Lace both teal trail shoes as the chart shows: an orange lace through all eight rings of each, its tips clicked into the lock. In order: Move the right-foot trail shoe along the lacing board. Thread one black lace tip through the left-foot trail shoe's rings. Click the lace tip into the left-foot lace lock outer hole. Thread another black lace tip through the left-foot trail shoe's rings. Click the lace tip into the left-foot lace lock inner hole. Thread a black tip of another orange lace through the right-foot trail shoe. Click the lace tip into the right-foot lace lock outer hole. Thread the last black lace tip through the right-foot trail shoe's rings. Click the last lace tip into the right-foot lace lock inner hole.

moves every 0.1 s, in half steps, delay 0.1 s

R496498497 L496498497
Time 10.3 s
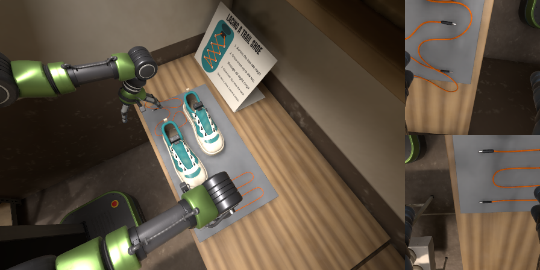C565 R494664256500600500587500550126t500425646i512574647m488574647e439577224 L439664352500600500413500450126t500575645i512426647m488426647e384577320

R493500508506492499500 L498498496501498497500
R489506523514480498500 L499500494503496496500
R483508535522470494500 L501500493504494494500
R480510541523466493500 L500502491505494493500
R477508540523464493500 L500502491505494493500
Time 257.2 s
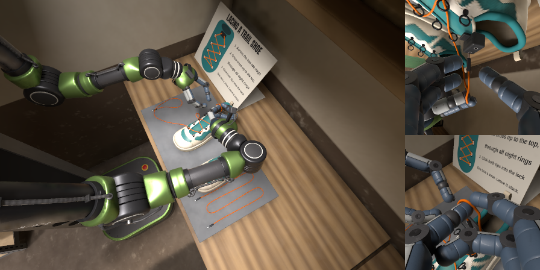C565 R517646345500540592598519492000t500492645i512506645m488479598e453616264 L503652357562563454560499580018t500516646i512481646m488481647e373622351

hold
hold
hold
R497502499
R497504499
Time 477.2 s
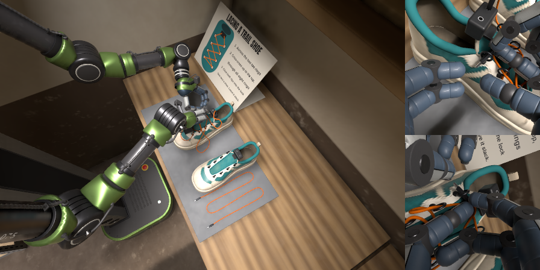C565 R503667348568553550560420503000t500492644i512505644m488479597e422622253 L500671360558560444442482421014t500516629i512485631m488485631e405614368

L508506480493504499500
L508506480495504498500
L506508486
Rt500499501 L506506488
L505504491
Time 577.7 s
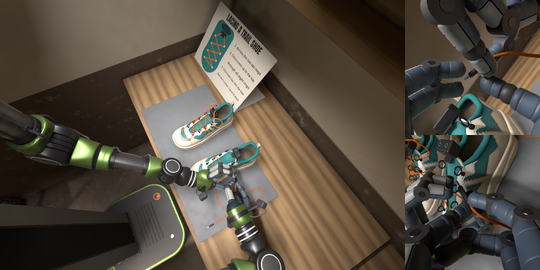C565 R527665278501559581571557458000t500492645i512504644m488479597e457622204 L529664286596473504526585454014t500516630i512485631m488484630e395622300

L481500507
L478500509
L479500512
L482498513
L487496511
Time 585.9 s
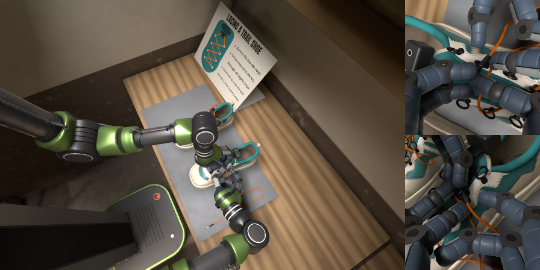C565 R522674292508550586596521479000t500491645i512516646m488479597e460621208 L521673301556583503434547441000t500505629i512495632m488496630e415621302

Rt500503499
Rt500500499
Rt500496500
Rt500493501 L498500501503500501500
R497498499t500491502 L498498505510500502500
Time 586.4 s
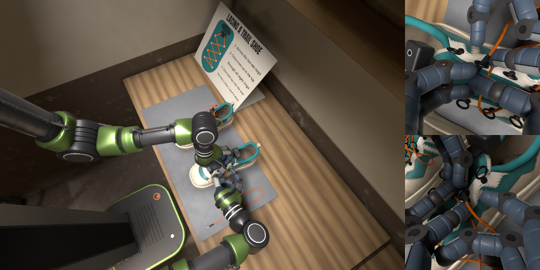C565 R522674292508550586596521479000t500491645i512517646m488479597e460621208 L521673301556583503434547441000t500505629i512495632m488496630e415621302

Rt500492502 L496494511514500502500t500496498i500505497
Rt500499501 L495492513519500502500
Rt500504500 L494490516519500502500
Rt500508499 L494490516520500504500
L496488515521500501500
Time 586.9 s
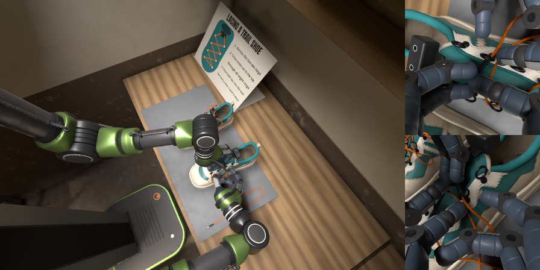C565 R522674292508550586596521479000t500487646i512517646m488479597e460621208 L521672304555583512433552446000t500505629i512496632m488496630e415621301

Rt500502499i500501500 L494488512519496493500
Rt500499500 L493488508517492481500
Rt500498500 L487490506512486470500t500497498m500502499
R496496497 L487490504508486461500
R497490493 L485490505506484457500
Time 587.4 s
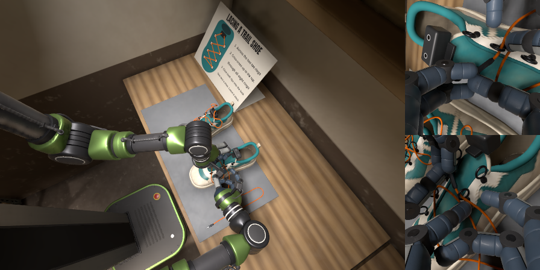C565 R522674292508550586596521479000t500490645i512518646m488479597e460621207 L519670307564573526445566450000t500504629i512496632m488496630e407622300

R496486487 L484490503505484455500
R495480485 L484490503502484454500
R494478487498498501500 L486490502502486454500
R493472495498496505500 L485490505501486455500
R490470503495496509500 L487490504501486455500
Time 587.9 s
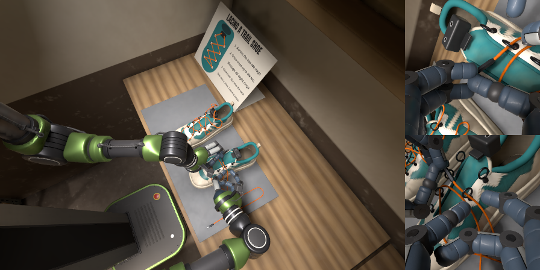C565 R521671289507551586596522480000t500490645i512518646m488479597e458622206 L517667308580548536475581447000t500504629i512496631m488496630e391622300

R489466510496496511500 L485490505498488454500
R488466512494496512500 L485490505498490454500
R489466514493494512500 L487490504497492461500
R488470517492492515500 L490492503497494470500
R487482519489492519500 L494496501498496483500
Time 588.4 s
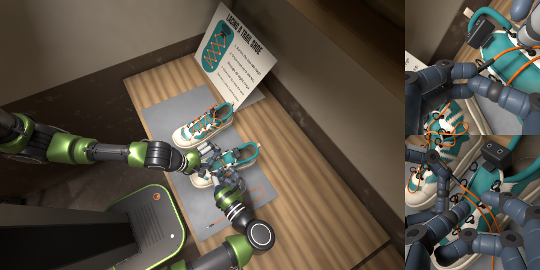C565 R519664292499555583594529482000t500490645i512518646m488479597e459621207 L515665309588524542503583444000t500504629i512496631m488496630e381621301

R488496521488492521500
R490504516
R495502509495496509500
R496500502499498503500
hold
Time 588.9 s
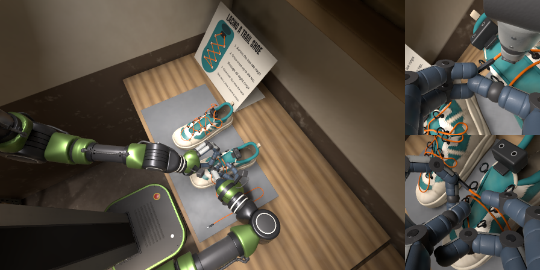C565 R517664295490559580591537484000t500490645i512518646m488479597e463620210 L515665309588521542507583444000t500504629i512496631m488496630e380621301

hold
R495500507504498494500
R493504517506498490500
R491506522509496487500
R492508524509498487500
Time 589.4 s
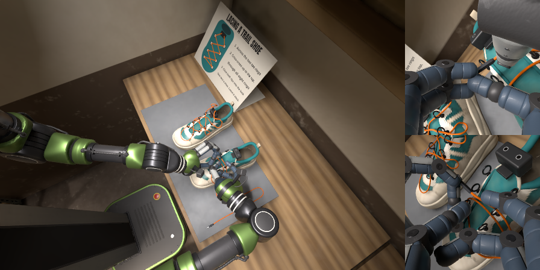C565 R517664296491558581593535486000t500490645i512518646m488479597e463620210 L515665309588521542507583444000t500504629i512496631m488496630e380621301

R495510518506498490500
R497512512
R503508507
R504504505
hold
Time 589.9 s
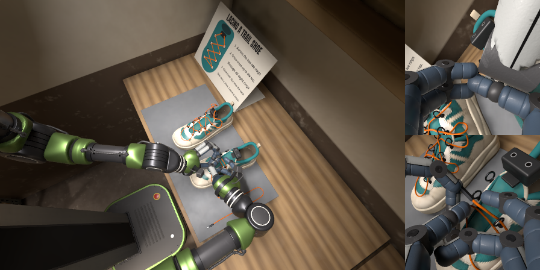C565 R517666300493555583595530488000t500490645i512518646m488479597e464620211 L515665309588521542507583444000t500504629i512496631m488496630e380621301

R500498500
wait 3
Rt500503500i500497501
Ri500496500
Ri500496500
Ri500495499
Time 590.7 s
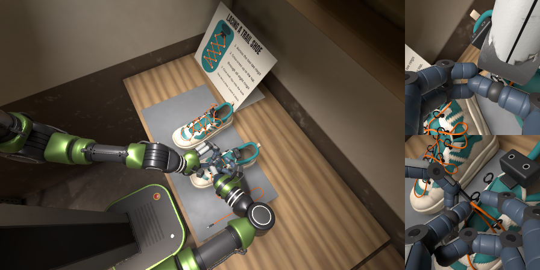C565 R517666300493555583595530488000t500492645i512515647m488479597e464620211 L515665309588521542507583444000t500504629i512496631m488496630e380621301

Ri500495499
Ri500495499
Ri500495499
Ri500495498
Rt500500499i500495498
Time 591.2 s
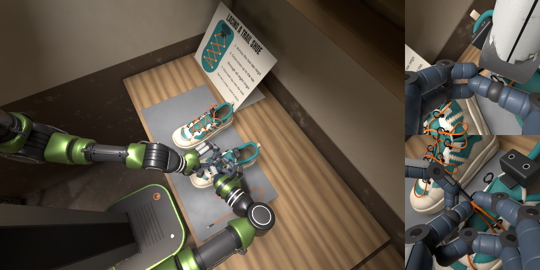C565 R517666300493555583595530488000t500492645i512509646m488479597e464620211 L515665309588521542507583444000t500504629i512496631m488496630e380621301

Rt500501499i500496499
Rt500501498
Ri500496499
Ri500495498
Rt500502500i500494498
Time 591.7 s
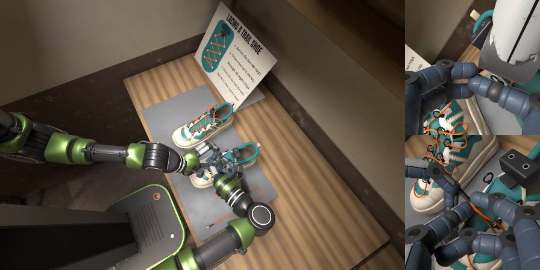C565 R517666300493555583594530488000t500492644i512506645m488479597e464620211 L515665309588521542507583444000t500504629i512496631m488496630e380621301

Rt500502501i500494497 Lt500501499i500500498m500499500
Rt500503501i500494497 Lt500508500i500493499m500493500
Lt500512501i500490499m500490501
Ri500494497 Lt500512502i500489500m500490501
Lt500507501
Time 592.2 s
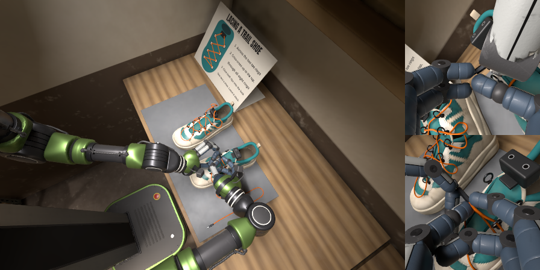C565 R517666300493555583595530488000t500493646i512505645m488479597e464620211 L515665309588521542507583444002t500510629i512491630m488491630e380621301

Lt500502500i500497500m500497500
Li500499500
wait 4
L497498499
L491496500
L484494499
L479492499
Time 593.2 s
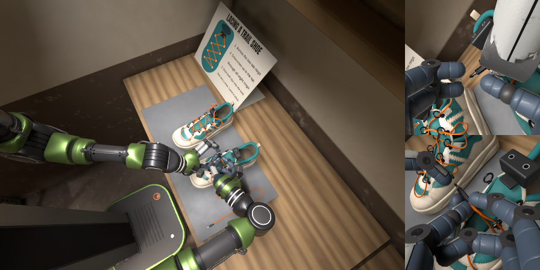C565 R517666300493555583594530488000t500493646i512505645m488479597e464620211 L514664309588521542507583444014t500516629i512485630m488485631e380621301

L477492498
L477492502
L476490505
hold
L490494503
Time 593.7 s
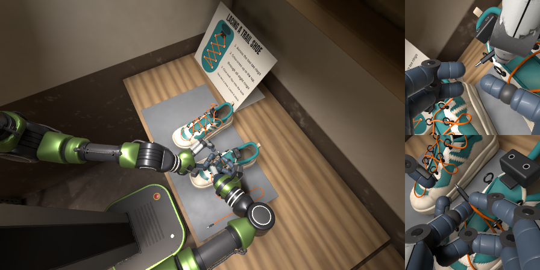C565 R517666300493555583595530488000t500493646i512505645m488479597e464620211 L509663310588521542507583444014t500516629i512485630m488485631e374620302

hold
hold
hold
R502498499495502489500 L506502508491500509500
R502496499490504478500 L514504515481500520500
R502494499485506469500 L522504523474500528500
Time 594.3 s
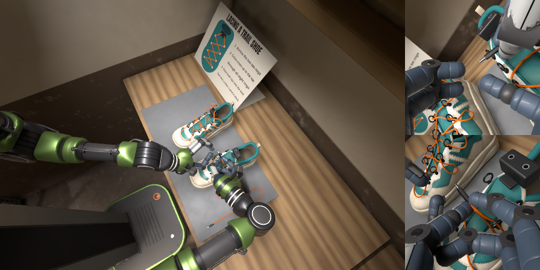C565 R517666300495557582595527487000t500493646i512505645m488479597e463620211 L509663311588524542505582442014t500516629i512485630m488485631e375620301

R503494501484506468500 L522506523470504530500
R503496501484506468500 L522506523467506529500
R504496500484506468500 L522506523466510527500
R502496499484506468500 L522504523465512524500
R503494501484508468500 L519504522466514521500
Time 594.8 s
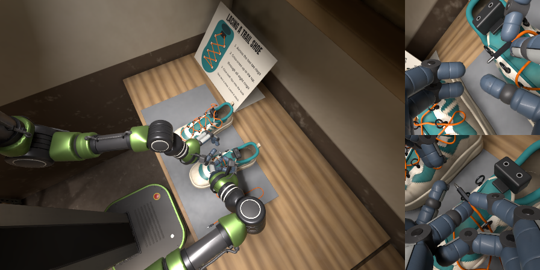C565 R519666300511564576598505481000t500493646i512505645m488479597e457621209 L514665315582548532488568427014t500516629i512485630m488485631e385622299

R502496499484508468500 L517506521465518519500
R503496501484506468500 L516506519464520517500
R502496499484506468500 L514508515465520515500
R503496501486506467500 L513506514465520515500
R503496501486506467500 L512508512464522513500
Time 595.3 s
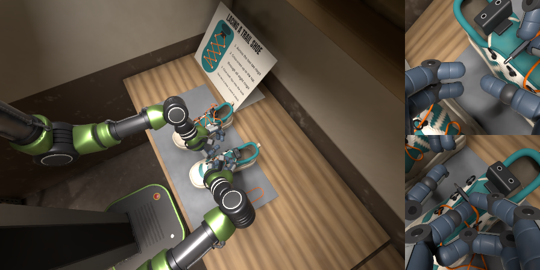C565 R520665300530568567595479478000t500493646i512505645m488479597e452622206 L518667319576564507470544415014t500516629i512485630m488485631e399622301

R503498501486506467500 L512506512463522511500
R503498501486504467500 L509508509463522511500
R503498501486504467500 L508508507465522510500
R503498501488504466500 L505508502465522510500
R503498501488504466500 L504508498463520511500
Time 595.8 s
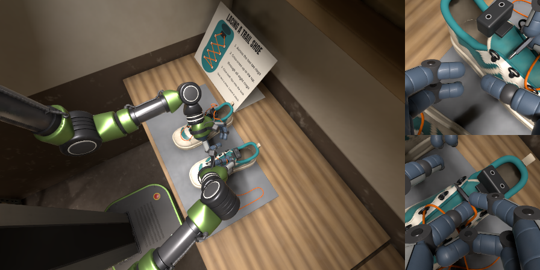C565 R522665300551564558585452478000t500493646i512505645m488479597e447622203 L520669320568568474452515414014t500516629i512485630m488485631e416620311

R504500500488502466500 L502508495463520511500
R504500500488502466500 L501508493461518512500
R504502500490500465500 L501508493462516514500
R503500501491500467500 L502506495465514515500
R502500499493500477500 L500504496477510511500
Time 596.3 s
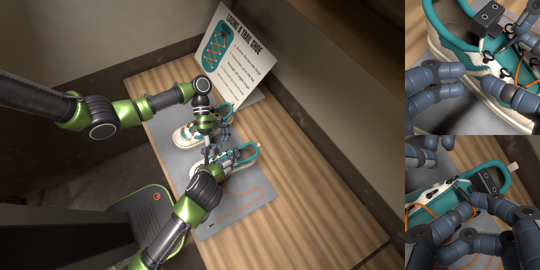C565 R523665301567553552570431482000t500493646i512505644m488479597e445622200 L521671319557562447441487421014t500516629i512485630m488485631e429614320

L499500498487504506500
hold
hold
hold
hold
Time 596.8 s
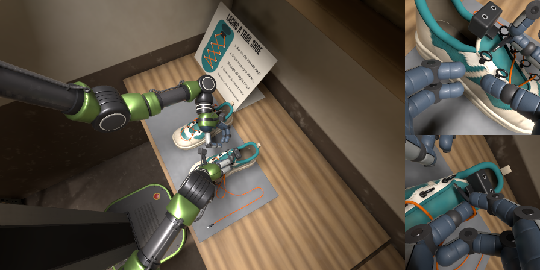C565 R524665301571549551564425483000t500493646i512505644m488479597e444622200 L521671318553560440439478424014t500516629i512485630m488485631e432612322

hold
R499500503502498504500
R500500504503498505500
R499502507503498505500
R498504510502498504500
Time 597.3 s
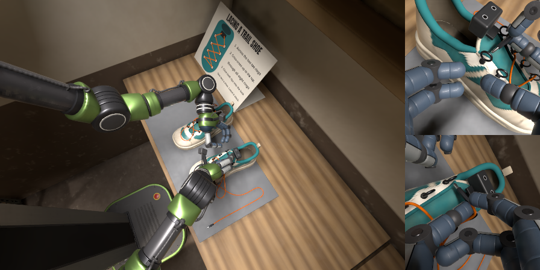C565 R524665301569550552566427483000t500493646i512505644m488479597e445622200 L521671318553560440439478424014t500516629i512485630m488485631e432612322

R498506510
R498506510
R497504508
hold
hold
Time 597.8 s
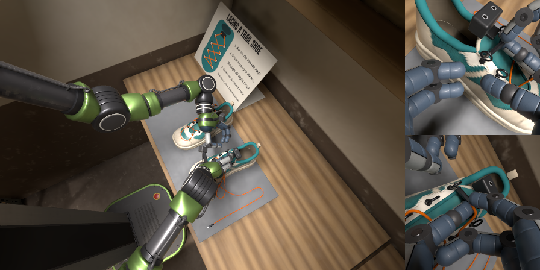C565 R524667304568551552567427484000t500493646i512505644m488479597e446622202 L521671318553560440439478424014t500516629i512485630m488485631e432612322

R499498498
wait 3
R498500501
R498502505 L499498498502502499500
R499504507
R497504508497500499500 L500498500503502501500
R498504510491502495500t500498499i500499500
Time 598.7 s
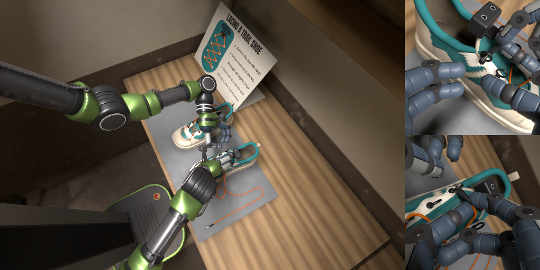C565 R524667304568551552567427484000t500494645i512505644m488479597e446622202 L521671318553560440438479424014t500516629i512485630m488485631e433612322

R497502512483504493500t500497499 L500498500503500501500
R496500515476506492500i500498499
R494500516475506490500i500497499 L500498500502502499500
R496500511481504493500i500496498
hold
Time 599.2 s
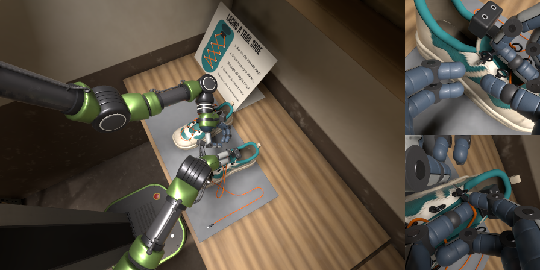C565 R523667307573553543562422492000t500493643i512505644m488479597e449622206 L521671319552561441438479424014t500516629i512485630m488485631e433612322

hold
hold
hold
hold
hold
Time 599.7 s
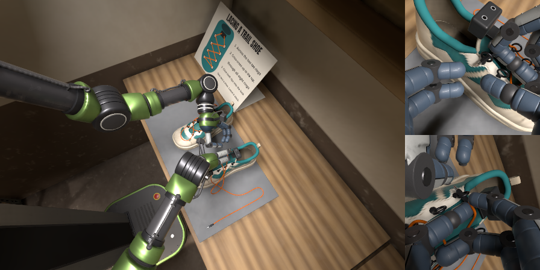C565 R523667307573554541562422493000t500493643i512504644m488479597e449622208 L521671318552561441438480424014t500516629i512485630m488485631e433612323

L502502490505502506500
L504506480508504512500
L508508476510506511500
L507508477507504510500
L507508481
